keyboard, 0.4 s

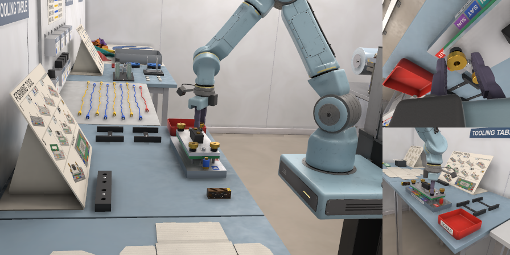R 61 388 1442, 0 100 0, -40 0 -92, 35. Base. Camera 480, 2 27 96, 100 -7 0

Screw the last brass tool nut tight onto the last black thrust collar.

> x35
